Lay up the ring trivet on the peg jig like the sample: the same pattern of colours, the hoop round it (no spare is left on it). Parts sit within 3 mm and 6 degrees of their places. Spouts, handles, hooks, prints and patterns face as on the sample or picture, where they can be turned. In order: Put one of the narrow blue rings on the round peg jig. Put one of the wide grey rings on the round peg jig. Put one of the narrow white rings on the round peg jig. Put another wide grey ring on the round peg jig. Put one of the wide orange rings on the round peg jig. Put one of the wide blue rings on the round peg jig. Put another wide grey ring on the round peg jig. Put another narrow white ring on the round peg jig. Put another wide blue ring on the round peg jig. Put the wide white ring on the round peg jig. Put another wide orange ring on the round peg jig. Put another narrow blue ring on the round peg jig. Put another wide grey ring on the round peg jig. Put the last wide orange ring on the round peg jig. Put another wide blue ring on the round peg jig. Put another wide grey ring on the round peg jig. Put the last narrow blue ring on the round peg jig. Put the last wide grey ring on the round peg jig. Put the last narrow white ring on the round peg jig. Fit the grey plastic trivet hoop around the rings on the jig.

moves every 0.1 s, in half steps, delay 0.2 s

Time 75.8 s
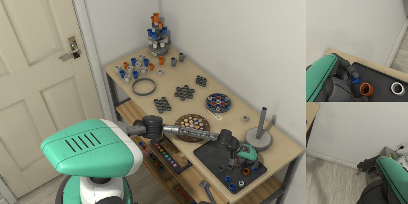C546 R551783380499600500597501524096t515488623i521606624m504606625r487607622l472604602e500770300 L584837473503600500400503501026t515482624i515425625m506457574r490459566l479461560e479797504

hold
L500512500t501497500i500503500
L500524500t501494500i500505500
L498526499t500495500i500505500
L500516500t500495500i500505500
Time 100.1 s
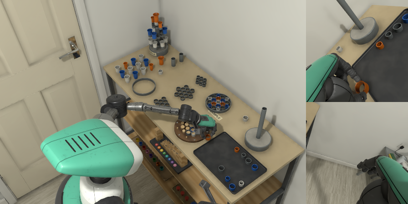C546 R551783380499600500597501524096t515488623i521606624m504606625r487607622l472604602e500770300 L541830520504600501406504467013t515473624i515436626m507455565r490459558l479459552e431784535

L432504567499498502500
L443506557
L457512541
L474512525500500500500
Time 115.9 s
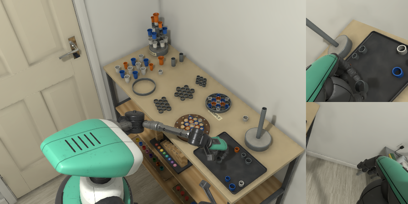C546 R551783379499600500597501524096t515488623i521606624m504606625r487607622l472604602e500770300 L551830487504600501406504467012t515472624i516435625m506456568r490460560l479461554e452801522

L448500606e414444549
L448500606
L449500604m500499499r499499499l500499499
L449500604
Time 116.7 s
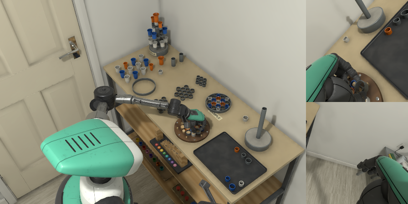C546 R551783380499600500597501524096t515488623i521606624m504606625r487607622l472604602e500771300 L530830531504600502406504467012t515472624i516435625m506455564r490458557l478459552e420772537

L461506579
L472510557500500500500
L482512536
L492510516
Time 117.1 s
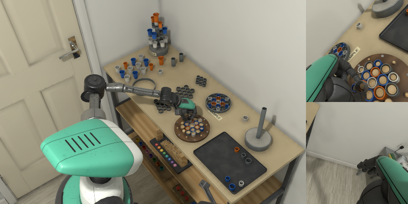C546 R551783380499600500597501524096t515488623i521606624m504606625r487607622l472604602e500771300 L522830549503600502406504467012t515472624i516435625m506455564r490458557l478459552e415759536

hold
hold
hold
hold
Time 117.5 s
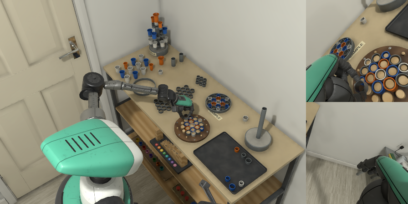C546 R551783380499600500597501524096t515488623i521606624m504606625r487607622l472604602e500771301 L520832552503600502406504467012t515472624i516435625m506455564r490458557l478459552e415759536

L499508497
L499516497
L498518499
L499514502
L500510500t501493498r500499500
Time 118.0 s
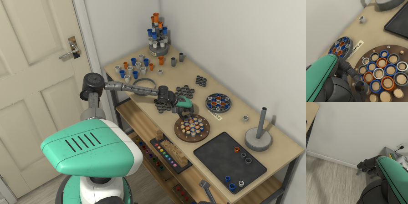C546 R551783380499600500597501524096t515488623i521606624m504606625r487607622l472604602e500771301 L520834552503600502406504467012t515472624i516435625m506455564r490458557l478459552e415760537

L500506500
hold
hold
L498500499
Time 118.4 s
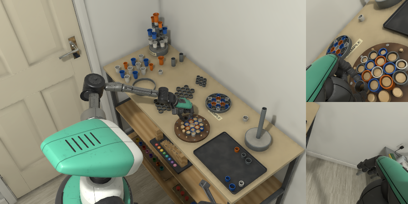C546 R551783380499600500597501524096t515488623i521606624m504606625r487607622l472604602e500771301 L520836552503600502406504467012t516472624i516435625m506455564r490458557l478459552e416761537

hold
L500500500t501495499i500505499
L500500500t500498500i500502500
L500502500t500501500i500499500
Lt500501500
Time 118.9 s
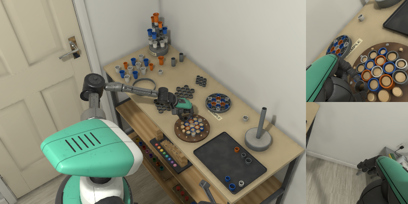C546 R551783380499600500597501524096t515488623i521606624m504606625r487607622l472604602e500771301 L520836552503600502406504467012t516472624i515434625m506455564r490458557l478459552e416761537

Lt500502500i501498500
Lt500502500i500497500
Lt500504500i500496500
L500494500i500496500
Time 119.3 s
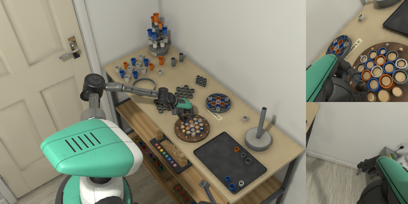C546 R551783380499600500597501524096t515488623i521606624m504606625r487607622l472604602e500771301 L520836552503600502406504467015t516474624i516433625m506455564r490458557l478459552e416761537

L502486496m500501503r500500502l500500502
L508476484500502500500t499501500m500501506r500502503l501502503
L514474467500506500500i499500500m500501507r500503504l500501503
L527482440500508500500i499500500m500500506r500502504
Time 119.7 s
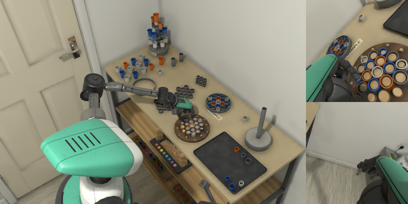C546 R551783380499600500597501524096t515488623i521606624m504606625r487607622l472604602e500771301 L520835551503600502406504467020t516477624i516428625m506456566r490458558l478459553e416760537

L539490417500510500500r500501503l500500502
L546496402500512500500m500500502
L550496398500512500500r500500502l500500502
L550498393500512500500m500500501r500500502e552586490
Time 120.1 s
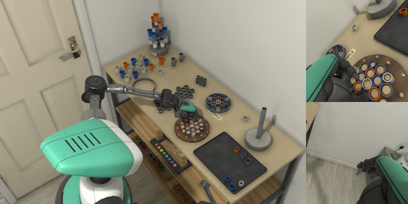C546 R551783379499600500597501524096t515488623i521606624m504606625r487607622l472604602e500771301 L526832538503600501404504473020t515478624i515428626m506457573r490461563l478460556e419770537

L550498393501510498500l501500502
L550498393501510498500r500499501l501500501
L549498392500512500500r500499501
L550496393500512500500l500501501
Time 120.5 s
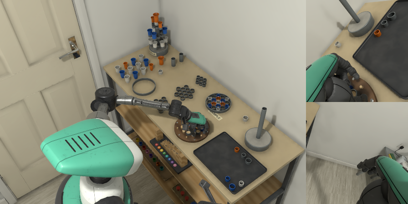C546 R551783380499600500597501524096t515488623i521606624m504606625r487607622l472604602e500770301 L537832516504600501402504480020t515478624i515428626m506457574r490461565l478460558e431787534

L549498395500510500500
L549500395500510500500
L548500394500512500500
L548500394499512497500
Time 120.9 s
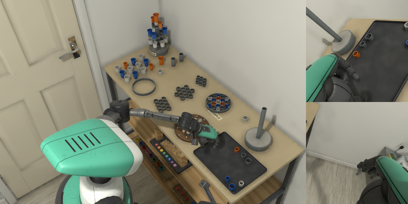C546 R551783380499600500597501524096t515488623i521606624m504606625r487607622l472604602e500770301 L547831494503600501401503487020t515478624i515428626m506457574r490460566l478461559e447799525

L547502396499510497500e572520449
L543510408500510500500
L535518424500510500500
L522524451500510500500
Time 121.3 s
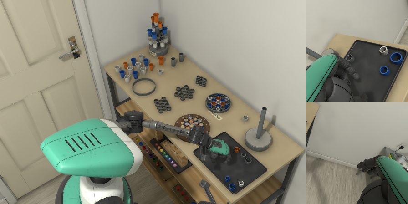C546 R551783380499600500597501524096t515488623i521606624m504606625r487607622l472604602e500770301 L557832473504600500400504495020t515478624i515428626m506457574r490460566l478461560e462804515

L511524474
L504516493499502497500
hold
hold
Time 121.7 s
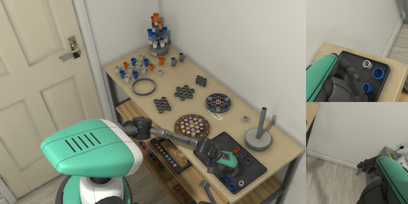C546 R551783379499600500597501524096t515488623i521606624m504606625r487607622l472604602e500770300 L561837464503600500400503501020t515478624i515428626m506457574r490460566l478461560e466806510

hold
L500512500t500497500i500503500
L500524500t500495500i500505500
L500524500i500506500
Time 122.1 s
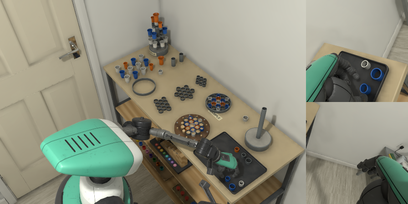C546 R551783379499600500597501524096t515488623i521606624m504606625r487607622l472604602e500770300 L561837464504600500400504501020t515478624i515428626m506457574r490460566l478461560e465807510

L500514500t500496500i500506500
L500506500t500496500i500506500
Lt500496500i500506500
Lt500496500i501506500
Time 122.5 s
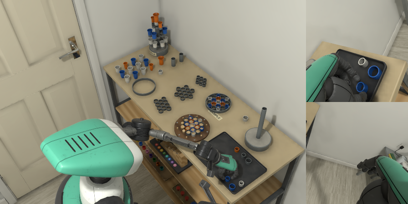C546 R551783380499600500597501524096t515488623i521606624m504606625r487607622l472604602e500770300 L561842464504600500400504501012t515472624i515435626m506457574r490460566l478461560e465808510

Lt500498499i501504499
Lt500494498i501507497m500500498r500500498l501499498
L500498500t501493498m500500497r500500497
L500488500t501491498i501507498m500500497l501500497
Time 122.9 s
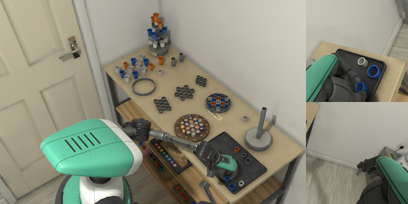C546 R551783379499600500597501524096t515488623i521606624m504606625r487607622l472604602e500770300 L562842464504600500400504501009t515471625i516438626m506457574r490460566l478461559e465808510

L499474502m500500497r500500497l500500498
L496458504500498500500m500500497r500500497l500500498
L491450513500494500500m500500497r500500497l500500498
L474454539500492500500
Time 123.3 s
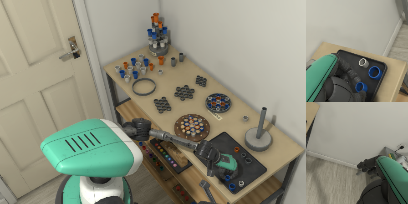C546 R551783379499600500597501524096t515488623i521606624m504606625r487607622l472604602e500770300 L561838464504600500400504501008t515470624i516439625m506456570r490460562l479460556e465807510

L457466568499490502500m500500497r500499497l500499498
L443484588499488502500
L439494597499488502500e421472561
L435500600502488501500m500499498r500499499l500499499e412462561
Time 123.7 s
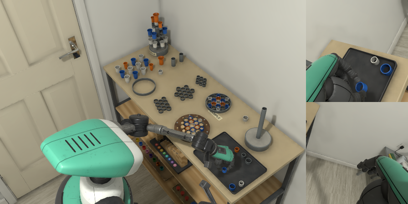C546 R551783379499600500597501524096t515488623i521606624m504606625r487607622l472604602e500770300 L555830474504600500400504494008t515470624i516439625m507456567r490459559l478460554e457803518

L437500601502488501500
L436502598499488502500
L436502598499488502500
L437502601499488502500
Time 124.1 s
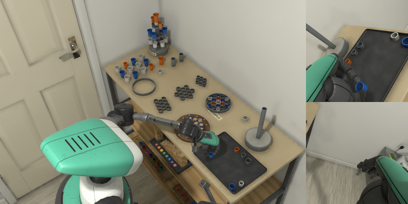C546 R551783380499600500597501524096t515488623i521606624m504606625r487607622l472604602e500770300 L542830494504600501401504486008t515470624i516439625m507455565r490458558l478459553e439794530

L436500602500488500500
L437500601500488500500
L437500596500488500500
L442504590499486502500
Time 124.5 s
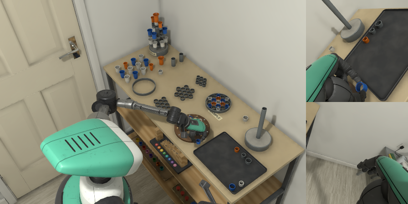C546 R551783380499600500597501524096t515488623i521606624m504606625r487607622l472604602e500770300 L529830515504600501403504477008t515470624i516439625m507455564r490458558l478459553e421774537

L450506578499486502500e469404491
L466510555500490500500e482448491
L479512534502494501500e494476495
L489510517502496501500
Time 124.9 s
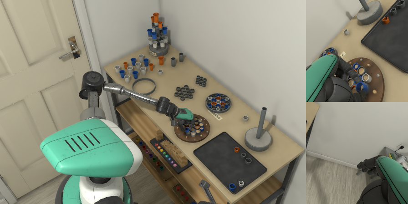C546 R551783379499600500597501524096t515488623i521606624m504606625r487607622l472604602e500771300 L518831532504600501405504469008t515470624i516439625m507455564r490458558l478459553e414753536

hold
hold
hold
L501508498
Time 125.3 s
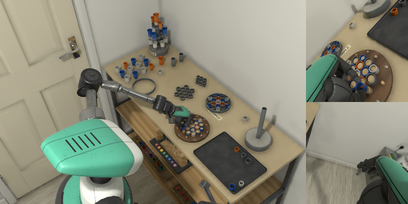C546 R551783380499600500597501524096t515488623i521606624m504606625r487607622l472604602e500771301 L516832535504600501406504467008t515470624i516439625m507455564r490458558l478459553e413752535

L502516496t502492498
L501518498
L500514500
L500510500
hold
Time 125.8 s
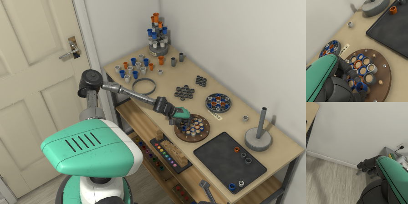C546 R551783380499600500597501524096t515488623i521606624m504606625r487607622l472604602e500771301 L517835535504600501406504467008t516470624i516439626m507455564r490458558l478459553e414754536

L500502500
hold
hold
hold
L500500500t500496499i500504499
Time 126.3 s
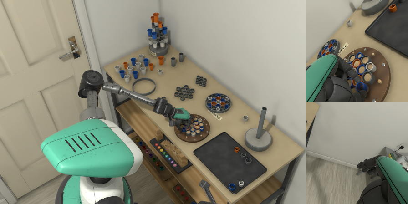C546 R551783380499600500597501524096t515488623i521606624m504606625r487607622l472604602e500771301 L517836535504600501406504467008t516470624i516438626m507455564r490458558l478459553e414755536

L500502500t499500500i500501500
Lt500501500i500499500
Lt500502500i500498500
Lt501502500i500498500
Lt501503500i500497500
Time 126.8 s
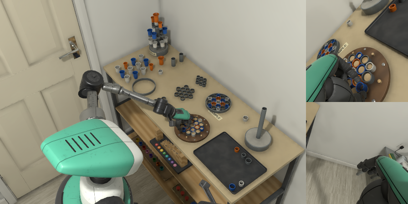C546 R551783380499600500597501524096t515488623i521606624m504606625r487607622l472604602e500771301 L517837535504600501406504467011t516472624i516437626m507455564r490458558l478459553e414755536

L500492500t500508500i500491500m500500502r500500502l500500502
L501484498t499508500i499490500l500500503
L514476489m500501507r500501506l501502505
L530474479m500501507l500501503
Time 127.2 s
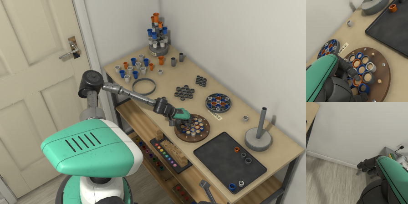C546 R551783380499600500597501524096t515488623i521606624m504606625r487607622l472604602e500771301 L517835535504600501406504467022t516479624i515429626m507455566r490458559l478459554e414755536

L557482461r500501505
L578490449m500500503r500500502l500500502
L593496439r500500502
L597498434500502500500l501501502
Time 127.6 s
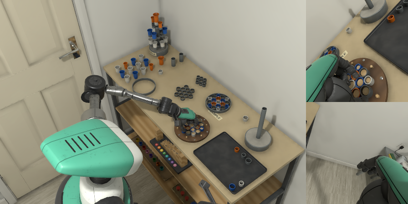C546 R551783379499600500597501524096t515488623i521606624m504606625r487607622l472604602e500771301 L527832528504600501406504467025t515481624i515425626m507457573r490460565l478460558e420772537

L599498431e610602458
L599498431e612570453
L601496431e612550448
L599498431
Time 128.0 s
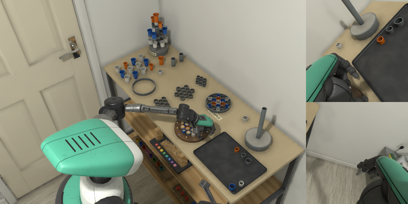C546 R551783380499600500597501524096t515488623i521606624m504606625r487607622l472604602e500770300 L547831514503600501406503467026t515481624i515425626m507457574r490460566l479461560e441795529

L599498431
L598500432
L599500435
L596502436
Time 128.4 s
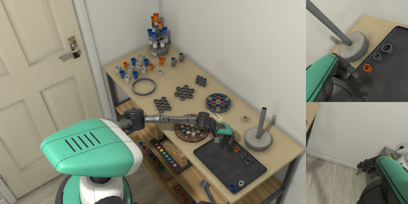C546 R551783380499600500597501524096t515488623i521606624m504606625r487607622l472604602e500770300 L567832500502600500406502467026t515481624i515425626m507457574r490460566l479461560e463801516

L586512442
L570522452
L545528471
L524526487
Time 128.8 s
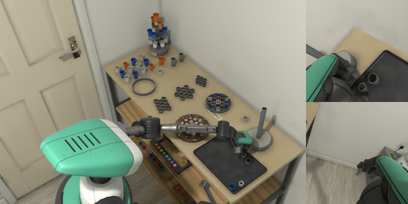C546 R551783379499600500597501524096t515488623i521606624m504606625r487607622l472604602e500770300 L585834488502600500406502467026t515481624i515425626m507457574r490460566l479461560e480799502

L508518497501500498500
L502508501
hold
hold
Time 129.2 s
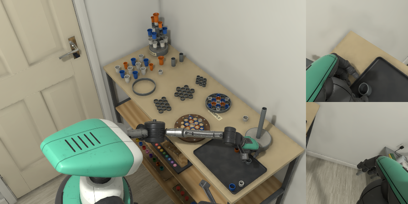C546 R551783380499600500597501524096t515488623i521606624m504606625r487607622l472604602e500770300 L588837486503600501406503467026t515481624i515425626m507457574r490460566l479461560e482799498

L499512502t500497500i500505500
L499524502t500495500i500507500
L499526502i500507500
L500518500t499496500i500507500
